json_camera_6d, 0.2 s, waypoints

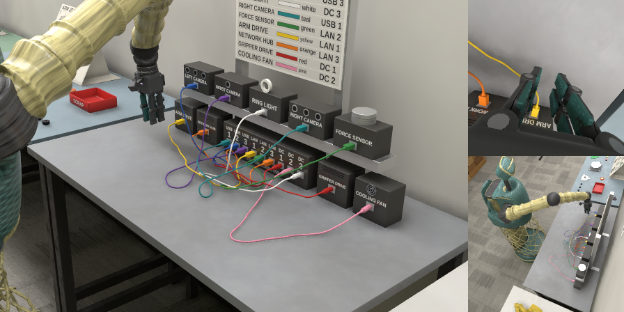R -258 -129 1980, 6 89 45, -64 -31 70, 26. Camera 751, 1 -92 -39
{"arm": {"position": [-0.258, -0.129, 1.980], "rotation": [-0.767, 0.331, -0.550, -0.639, -0.309, 0.705], "gripper": 0.026}}

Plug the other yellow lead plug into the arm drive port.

{"arm": {"position": [-0.294, -0.139, 1.937], "rotation": [-0.768, 0.320, -0.555, -0.638, -0.305, 0.707], "gripper": 0.026}}
